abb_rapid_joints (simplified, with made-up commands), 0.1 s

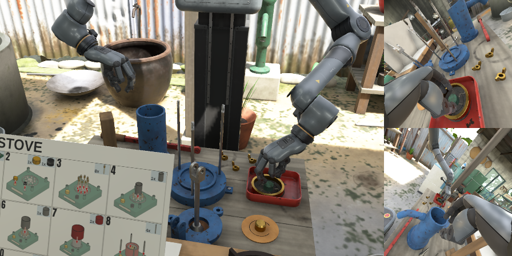R joints -4 86 -15 124 125 -46 -69, 404 -238 253, 5 24 -97, 20 95 25, 23, tips 17 27 124, 25 67 124, 6 66 124, -13 40 66. L joints 10 48 -37 95 73 -44 -45, 487 211 53, 1 -4 -100, -47 88 -4, 31, tips 16 -23 124, 26 -70 125, 6 -72 125, -13 -42 59. Torso joints 673. Base. Camera 1312 126 685, -85 -15 -51, -17 98 0
T_ROB_R: MoveAbsJ [-4.5,86.3,-14.9,124.0,124.8,-45.8,-69.2], v10, fine, tool0;
T_ROB_R: g_MoveTo 22.7;
T_ROB_R: Set_thumb [16.7,27.3,123.8];
T_ROB_R: Set_index [25.3,66.9,124.5];
T_ROB_R: Set_middle [5.6,66.1,124.2];
T_ROB_R: Set_ring [-13.1,40.0,66.5];
T_ROB_L: MoveAbsJ [9.8,48.0,-37.1,95.5,73.0,-43.6,-44.8], v10, fine, tool0;
T_ROB_L: g_MoveTo 31.3;
T_ROB_L: Set_thumb [16.5,-23.4,123.8];
T_ROB_L: Set_index [25.6,-70.1,125.3];
T_ROB_L: Set_middle [5.6,-72.4,124.9];
T_ROB_L: Set_ring [-13.4,-41.9,59.2];
Set_torso [672.8];
Set_base [0.0,0.0,0.0];

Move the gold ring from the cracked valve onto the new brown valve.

T_ROB_R: g_MoveTo 23.0;
T_ROB_R: Set_thumb [16.8,27.3,123.8];
T_ROB_R: Set_index [25.5,67.1,124.4];
T_ROB_R: Set_middle [5.6,66.2,124.2];
T_ROB_R: Set_ring [-13.3,40.4,66.0];
T_ROB_L: MoveAbsJ [4.6,51.5,-32.2,99.3,79.8,-40.8,-50.2], v300, fine, tool0;
T_ROB_L: g_MoveTo 31.2;
T_ROB_L: Set_thumb [16.6,-22.7,123.9];
T_ROB_L: Set_index [26.2,-70.6,125.3];
T_ROB_L: Set_middle [5.6,-70.1,124.9];
T_ROB_L: Set_ring [-13.4,-40.3,65.2];
Set_base [-0.1,0.0,0.0];
